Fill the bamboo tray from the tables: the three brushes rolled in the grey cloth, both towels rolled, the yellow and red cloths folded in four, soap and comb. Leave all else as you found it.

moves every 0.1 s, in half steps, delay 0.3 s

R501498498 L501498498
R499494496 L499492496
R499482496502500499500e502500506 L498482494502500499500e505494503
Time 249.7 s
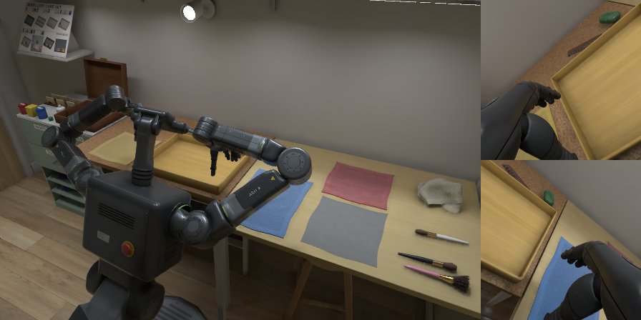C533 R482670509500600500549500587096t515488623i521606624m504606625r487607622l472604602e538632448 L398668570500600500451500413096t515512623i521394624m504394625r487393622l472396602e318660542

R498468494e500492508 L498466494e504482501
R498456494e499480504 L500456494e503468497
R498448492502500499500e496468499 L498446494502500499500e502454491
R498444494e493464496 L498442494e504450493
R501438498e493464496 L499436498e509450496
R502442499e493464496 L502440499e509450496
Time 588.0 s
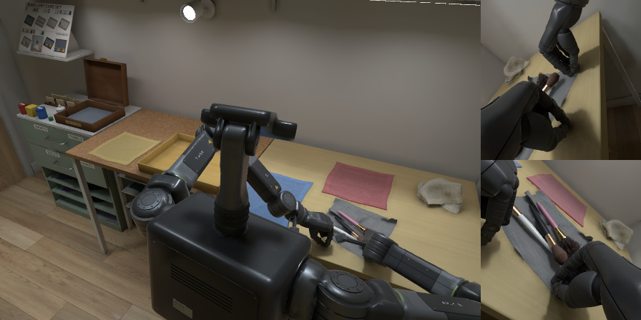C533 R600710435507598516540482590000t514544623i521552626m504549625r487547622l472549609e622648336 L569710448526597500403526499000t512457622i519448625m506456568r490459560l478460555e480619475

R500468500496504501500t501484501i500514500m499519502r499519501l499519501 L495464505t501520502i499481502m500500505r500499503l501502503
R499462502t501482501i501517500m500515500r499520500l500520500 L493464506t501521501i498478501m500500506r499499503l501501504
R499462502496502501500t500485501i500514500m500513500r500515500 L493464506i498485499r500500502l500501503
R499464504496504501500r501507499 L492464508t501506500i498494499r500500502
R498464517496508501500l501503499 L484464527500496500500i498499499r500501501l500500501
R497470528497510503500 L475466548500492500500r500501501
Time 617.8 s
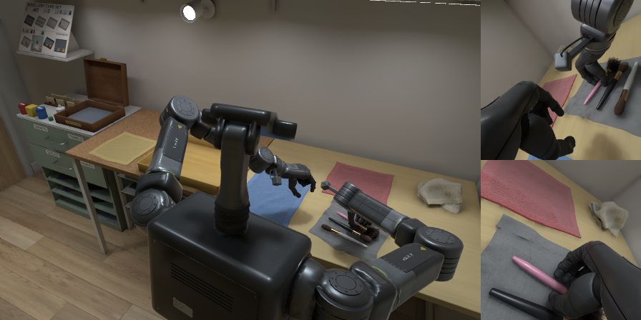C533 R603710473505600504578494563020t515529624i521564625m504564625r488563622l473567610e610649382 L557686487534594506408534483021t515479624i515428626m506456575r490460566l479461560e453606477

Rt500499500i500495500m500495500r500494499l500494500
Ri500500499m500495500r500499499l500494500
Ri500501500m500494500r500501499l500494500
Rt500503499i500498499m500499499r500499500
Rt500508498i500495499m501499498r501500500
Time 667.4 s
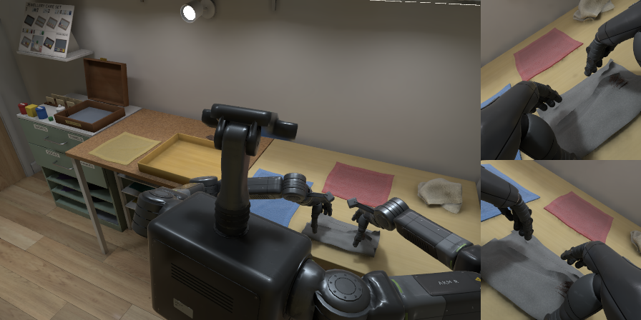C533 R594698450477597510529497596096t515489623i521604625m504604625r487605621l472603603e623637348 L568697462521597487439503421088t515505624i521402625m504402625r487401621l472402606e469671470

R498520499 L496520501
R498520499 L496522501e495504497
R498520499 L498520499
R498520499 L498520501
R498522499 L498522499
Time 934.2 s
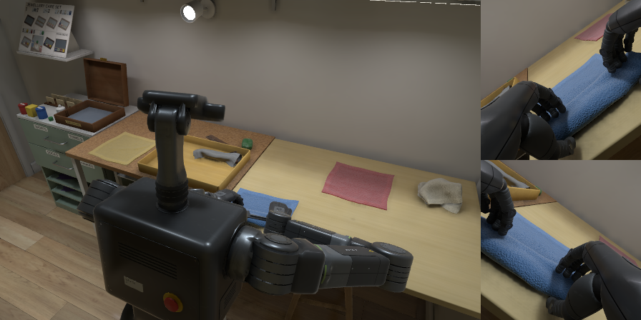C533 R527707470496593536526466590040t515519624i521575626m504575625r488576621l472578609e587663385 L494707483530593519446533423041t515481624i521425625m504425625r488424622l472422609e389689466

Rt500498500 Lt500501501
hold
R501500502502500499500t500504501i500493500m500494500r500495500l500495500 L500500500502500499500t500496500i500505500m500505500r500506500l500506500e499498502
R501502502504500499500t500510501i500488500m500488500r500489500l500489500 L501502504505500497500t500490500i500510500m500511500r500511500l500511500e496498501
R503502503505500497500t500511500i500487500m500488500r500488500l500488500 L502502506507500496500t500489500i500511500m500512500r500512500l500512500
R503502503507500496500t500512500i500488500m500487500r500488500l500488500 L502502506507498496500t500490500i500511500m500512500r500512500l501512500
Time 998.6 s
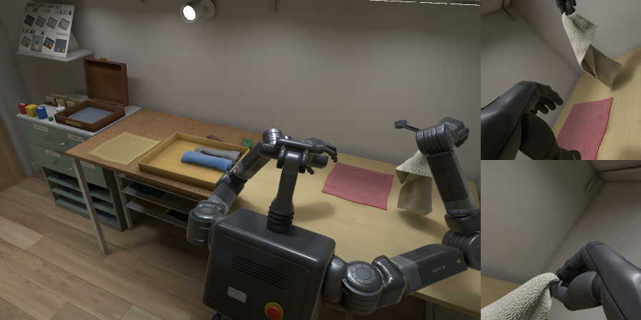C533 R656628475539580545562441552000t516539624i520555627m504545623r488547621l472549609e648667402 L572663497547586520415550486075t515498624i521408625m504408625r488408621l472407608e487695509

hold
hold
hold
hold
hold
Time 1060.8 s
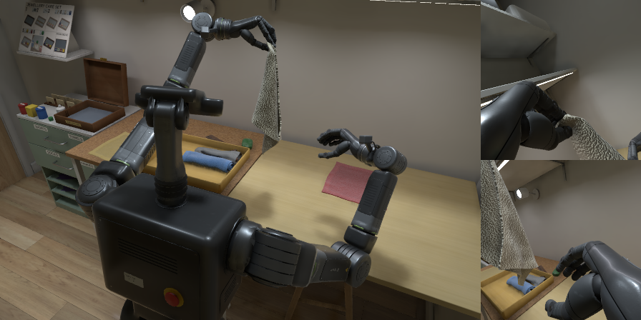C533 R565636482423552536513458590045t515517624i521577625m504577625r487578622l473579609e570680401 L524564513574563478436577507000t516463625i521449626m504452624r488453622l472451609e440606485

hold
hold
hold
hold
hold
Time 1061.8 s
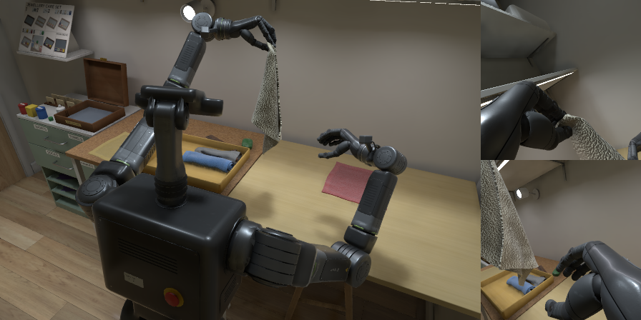C533 R565636482423552536513458590045t515517624i521577625m504577625r487578622l473579609e570680401 L524564513574563478436577507000t516463625i521449626m504452624r488453622l472451609e440606485

hold
hold
hold
hold
hold
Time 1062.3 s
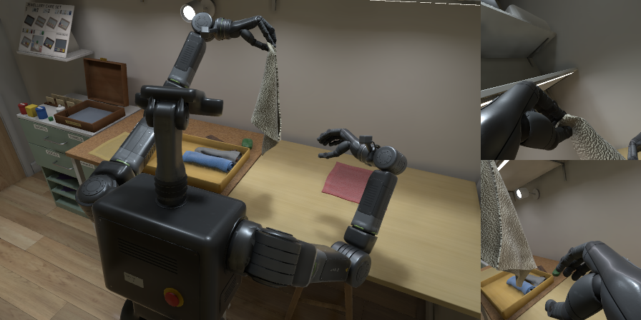C533 R565636482423552536513458590045t515517624i521577625m504577625r487578622l473579609e570680401 L524564513574563478436577507000t516463625i521449626m504452624r488453622l472451609e440606485

hold
hold
hold
hold
hold
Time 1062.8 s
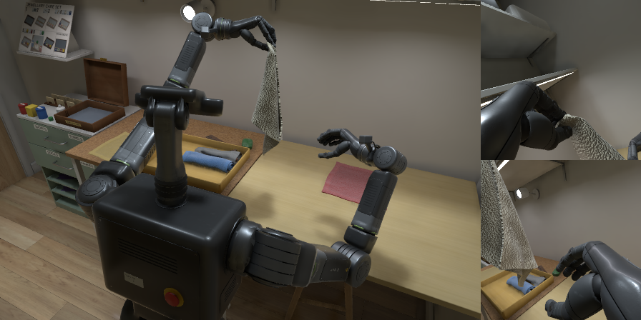C533 R565636482423552536513458590045t515517624i521577625m504577625r487578622l473579609e570680401 L524564513574563478436577507000t516463625i521449626m504452624r488453622l472451609e440606485

hold
hold
hold
hold
hold
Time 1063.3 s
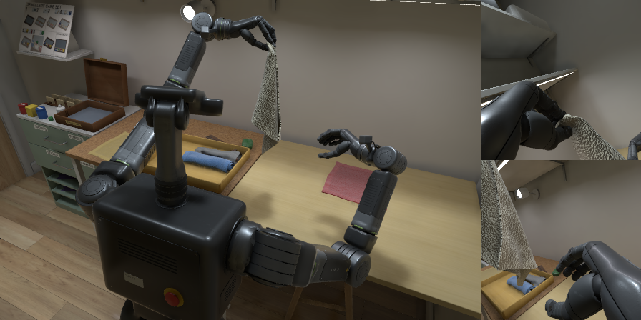C533 R565636482423552536513458590045t515517624i521577625m504577625r487578622l473579609e570680401 L524564513574563478436577507000t516463625i521449626m504452624r488453622l472451609e440606485

hold
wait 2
R489504515495496505500
R481510532490492511500
R474514542487490512500
R476514541487490512500
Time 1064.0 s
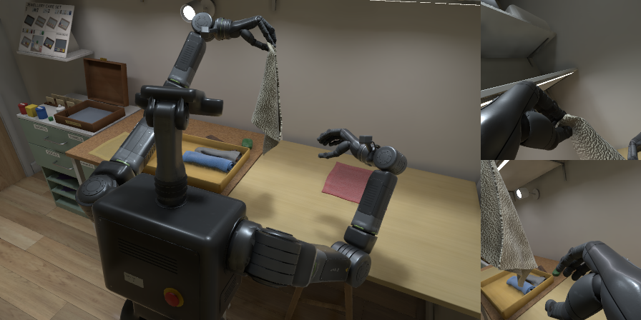C533 R565636482423552536513458590045t515517624i521577625m504577625r487578622l473579609e570680401 L524564513574563478436577507000t516463625i521449626m504452624r488453622l472451609e440606485

R476514541487490512500
R476514541487490512500
R476514541487490512500
R476516541487490512500
R478514541487490512500
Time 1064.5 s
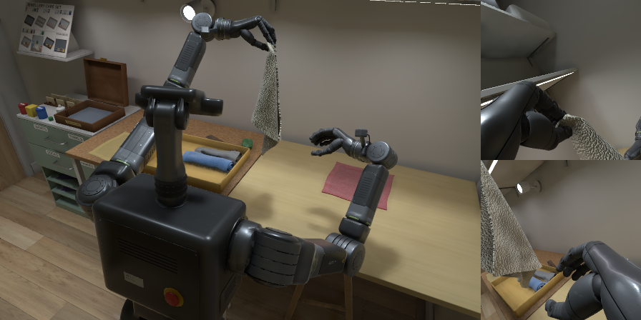C533 R560640491415547524509468594045t515517624i521577625m504577625r487578622l473579609e568677408 L524564513574563478436577507000t516463625i521449626m504452624r488453622l472451609e440606485

R476514541487490512500
R475514539487490512500
R475516539487490512500
R477514539487490512500
R478514541487490512500
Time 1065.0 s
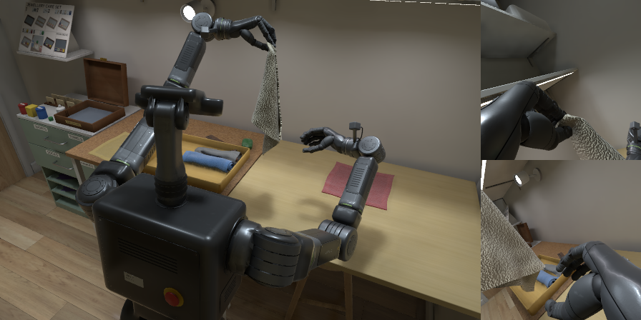C533 R554644502408539509502481598045t515517624i521577625m504577625r487578622l473579609e564670418 L524564513574563478436577507000t516463625i521449626m504452624r488453622l472451609e440606485

R476514541487492512500
R475516538486492510500
R471512522491494506500
R469508506
R466506496
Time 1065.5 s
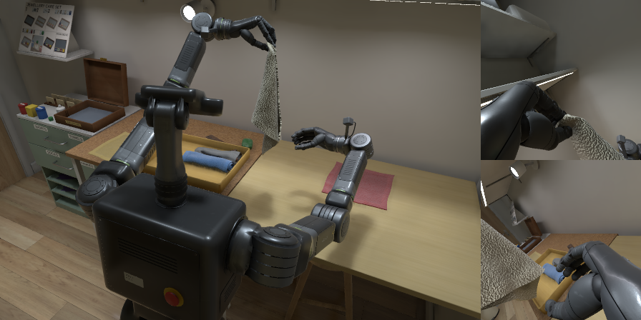C533 R549648512404529497495493600045t515517624i521577625m504577625r487578622l473579609e560661426 L524564513574563478436577507000t516463625i521449626m504452624r488453622l472451609e440606485

R466504494
R466504494
R466506494
R464506495
R466506496
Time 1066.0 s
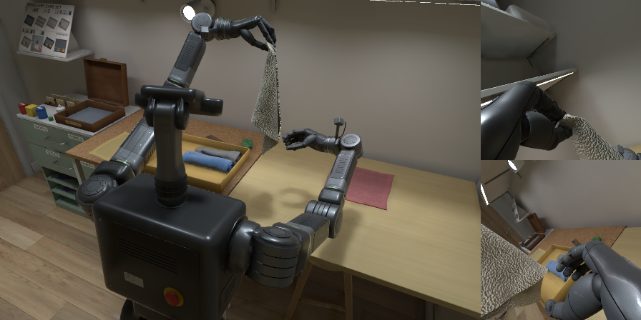C533 R541651514404527495493495600045t515517624i521577625m504577625r487578622l473579609e556666427 L523563513574563478436577507000t516463625i521449626m504452624r488453622l472451609e440606485

R479502497
hold
hold
hold
hold
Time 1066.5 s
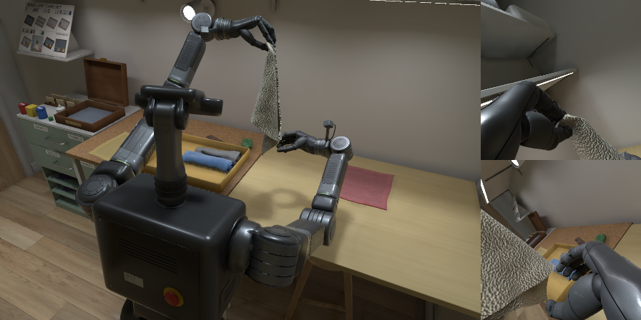C533 R535652514404527495493495600045t515517624i521577625m504577625r487578622l473579609e553670426 L523564513574563478436577507000t516463625i521449626m504452624r488453622l472451609e440606485

hold
hold
hold
R499498496
hold
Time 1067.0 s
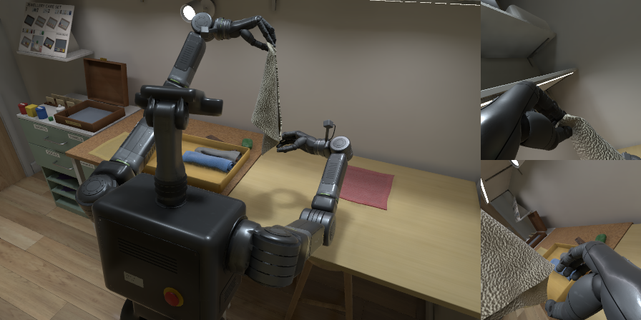C533 R535652514404527495493495600045t515517624i521577625m504577625r487578622l473579609e553670426 L523564513574563478436577507000t516463625i521449626m504452624r488453622l472451609e440606485

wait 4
R492498500500496500500
R485498504501490502500
R479498506501486502500
R477498506501484502500
R479498506500484500500
R478498504501486502500
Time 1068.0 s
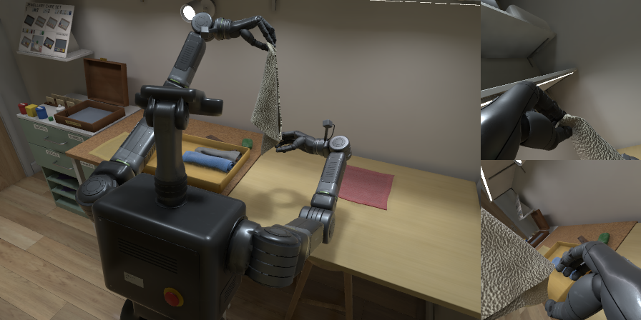C533 R533652514404526491489495599045t515517624i521577625m504577625r487578622l473579609e553669427 L523564513574563478436577507000t516463625i521449626m504452624r488453622l472451609e440606485

R479500499
R481502497
R484502494
R484502494
R484502494
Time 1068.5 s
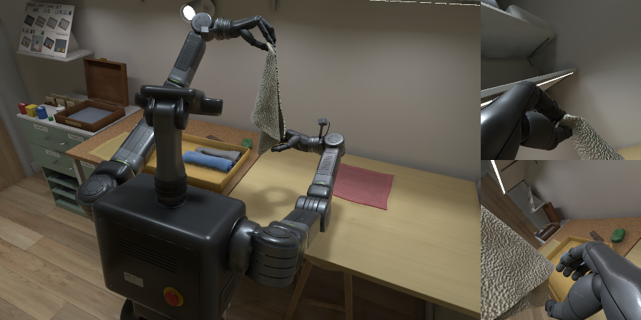C533 R528653515405525481479495598045t515517624i521577625m504577625r487578622l473579609e551662432 L523564513574563478436577507000t516463625i521449626m504452624r488453622l472451609e440606485

R484502494
R488500495
hold
hold
hold
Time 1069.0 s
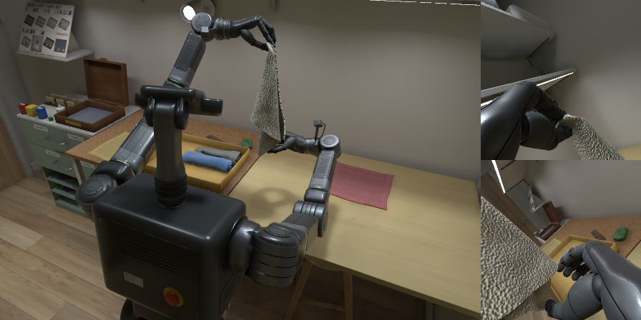C533 R525654514405525481479495598045t515517624i521577625m504577625r487578622l473579609e549666431 L523564513574563478436577507000t516463625i521449626m504452624r488453622l472451609e440606485

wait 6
R496492493t500506500i500496500m500495500r500495500l500494500
R493488489
R492486486i500496500m500495500r500495500l500494500
R493488487t500504500i500496500m500495500r500494500l500495500
R495492489t500504500i500496500m500495500r500494500l500495500
R497496490i500496500m500495500r500494500l500495500
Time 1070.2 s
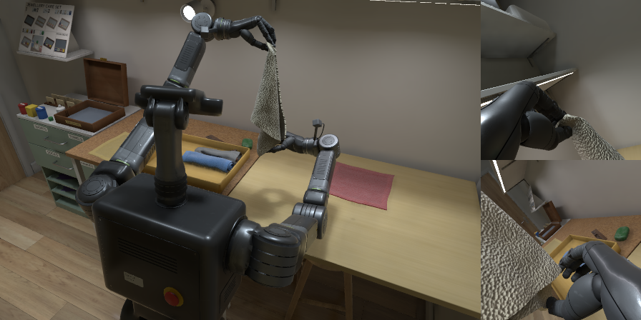C533 R523653513405525481479495598036t515522624i521573625m504572625r487573622l473574609e549668430 L523564513574563478436577507000t516463625i521449626m504452624r488453622l472451609e440606485

R499496490t500504500i500496500m500495500r500494500l500495500
R501496489t500504500i500496500m500495500r500494500l500495500
Rt500504500i500496500m500495500r500494500l500496500
Rt500504500i500496500m500495500r500494500l500496500
Rt500504500i500496500m500495500r500494500l500496500
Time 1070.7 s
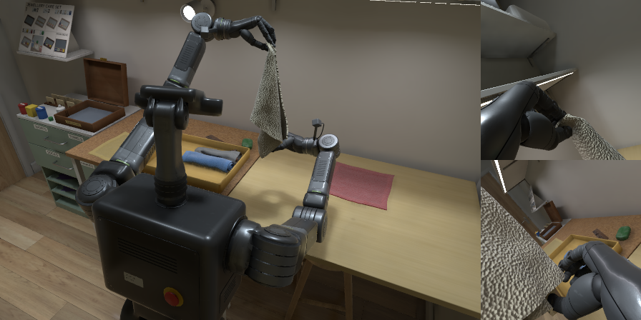C533 R523652511405525481479495598024t515527624i521567625m504565625r487564622l473566609e549670429 L523564513574563478436577507000t516463625i521449626m504452624r488453622l472451609e440606485

Rt500504500i500496500m500495500r500494500l500496500
Rt500504500i500496500m500495500r500494500l500496500
Rt500504500i500496500m500495500r500494500l500496500
Rt500505500i500496500m500495500r500494500l500496500
Rt500505500i500496500m500495500r500494499l500496500
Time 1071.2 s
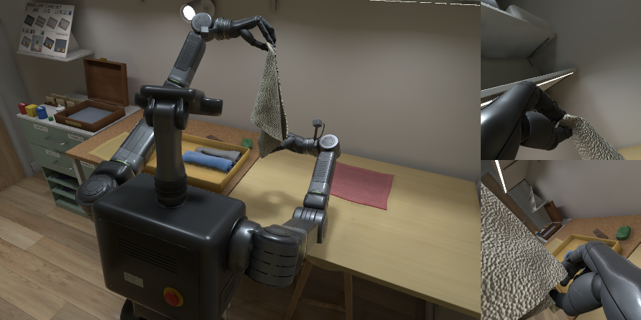C533 R523652511405525481479495598011t515533624i521561625m504557625r487555622l473560609e549670428 L523564513574563478436577507000t516463625i521449626m504452624r488453622l472451609e440606485

Rt500505500i500496500m500495500l500496500
Rt500505500i500496500m500495500l500495500
Rt499505500i500495500m500495500r500499500l500495500
Rt499505500i500495500l500495500
Rt500506500i500495500
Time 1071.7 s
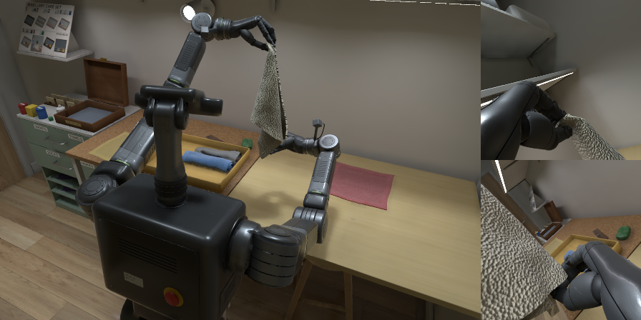C533 R523652511405525481479495598000t516540624i521555625m504550626r487547621l472554609e549670428 L523564513574563478436577507000t516463625i521449626m504452624r488453622l472451609e440606485

Rt500506499i500494499
Rt500505498i500497499m500498498
Rt501512495i499493497m500496497
Rt502519493i498491496m500494497
Rt502521492i499491496m500494497
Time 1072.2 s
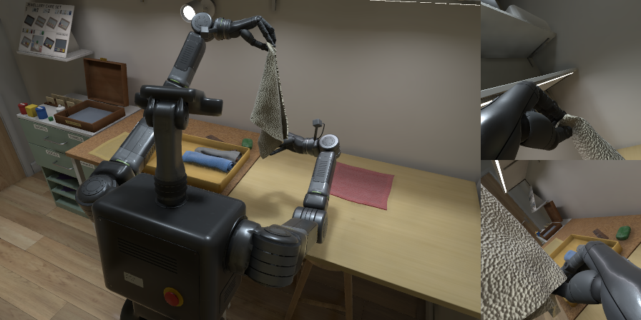C533 R523652511405525481479495598000t515541626i522551626m504548626r487547621l472549609e549670428 L523564513574563478436577507000t516463625i521449626m504452624r488453622l472451609e440606485

hold
hold
hold
hold
hold
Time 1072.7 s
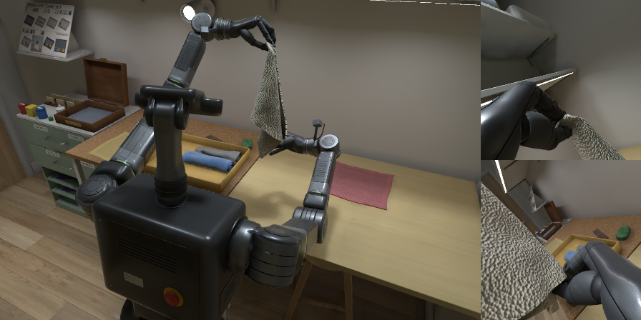C533 R523652511405525481479495598000t514542625i522548625m503546625r487547621l472549609e549670428 L523564513574563478436577507000t516463625i521449626m504452624r488453622l472451609e440606485

hold
hold
hold
hold
hold
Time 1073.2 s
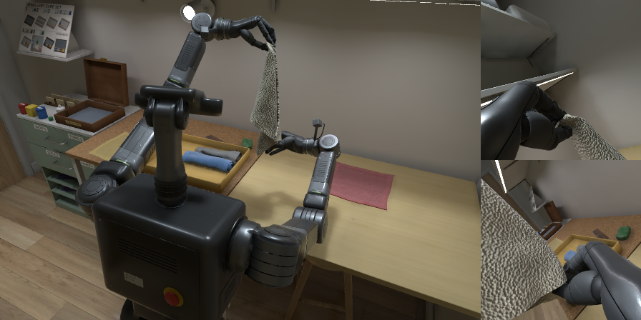C533 R523652511405525481479495598000t514542625i522548625m503546625r487547621l472549609e549670428 L523564513574563478436577507000t516463625i521449626m504452624r488453622l472451609e440606485

hold
hold
hold
hold
hold
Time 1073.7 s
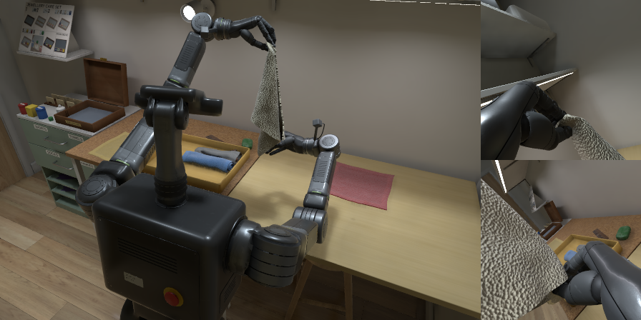C533 R523652511405525481479495598000t514542625i522548625m503546625r487547621l472549609e549670428 L523564513574563478436577507000t516463625i521449626m504452624r488453622l472451609e440606485

hold
hold
hold
hold
hold
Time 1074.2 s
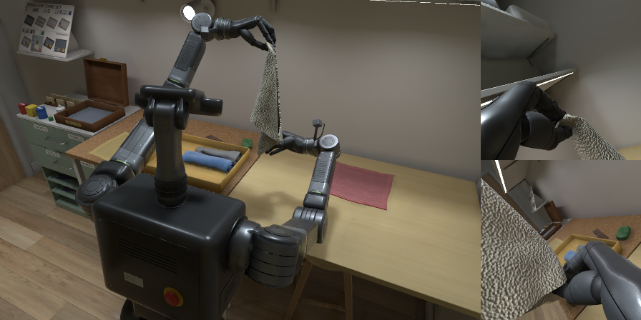C533 R523652511405525481479495598000t514542625i522548625m503546625r487547621l472549609e549670428 L523564513574563478436577507000t516463625i521449626m504452624r488453622l472451609e440606485

hold
hold
hold
hold
hold
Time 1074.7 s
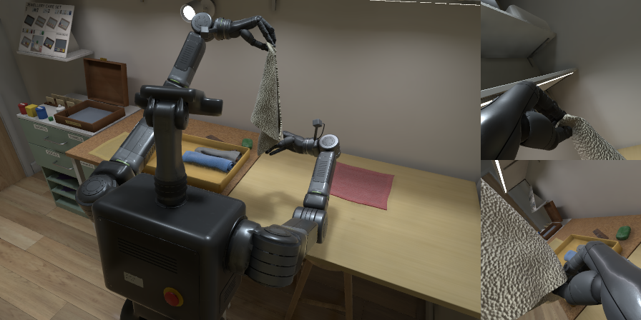C533 R523652511405525481479495598000t514542625i522548625m503546625r487547621l472549609e549670428 L523564513574563478436577507000t516463625i521449626m504452624r488453622l472451609e440606485

hold
hold
hold
hold
hold
hold
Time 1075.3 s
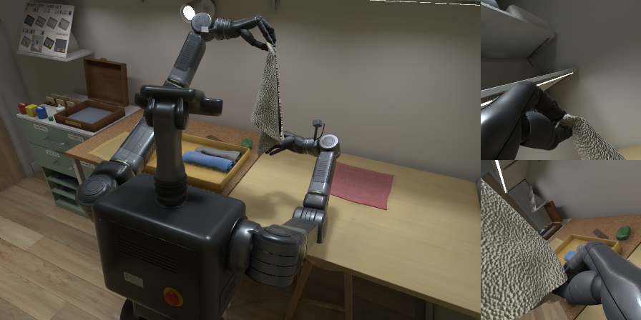C533 R523652511405525481479495598000t514542625i522548625m503546625r487547621l472549609e549670428 L523564513574563478436577507000t516463625i521449626m504452624r488453622l472451609e440606485

hold
hold
hold
hold
hold
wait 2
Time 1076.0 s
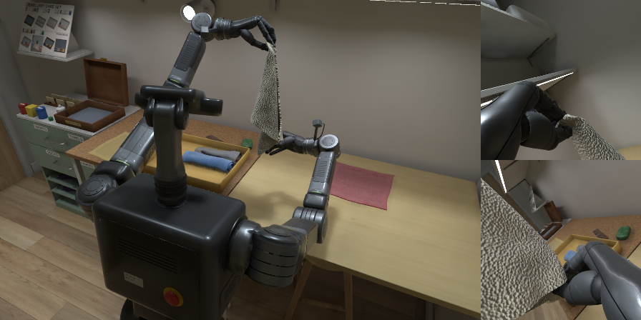C533 R523652511405525481479495598000t514542625i522548625m503546625r487547621l472549609e549670428 L523564513574563478436577507000t516463625i521449626m504452624r488453622l472451609e440606485

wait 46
R510502499i498493497
R523506500t502509497i499503501m501503500r499508502l498507502
R530508503t501487501i501519503m499520502r499519502l496520503
R530508503t502474500i501533501m500532501r499534501l499532501
R529508501t501467500i501531499m499528500r499531499l501527499
R529508501i499521497m501516498r501519498l502516498
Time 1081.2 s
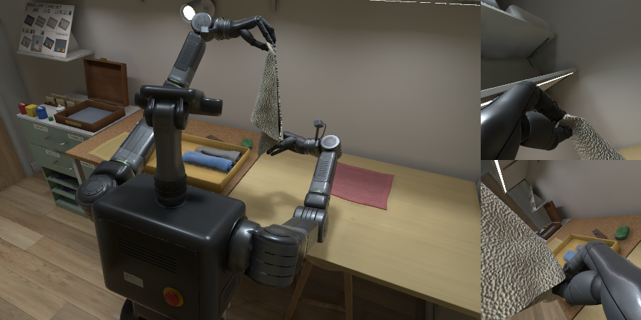C533 R526653511405525481479495598000t514543625i521551626m503549626r487551622l471552610e550668429 L523564513574563478436577507000t516463625i521449626m504452624r488453622l472451609e440606485

R529506501m501510499r502508498l502509498 L497498497
R530508503
R532506502
R527508501500498500500
R517504494498496501500 L495500489500504500500
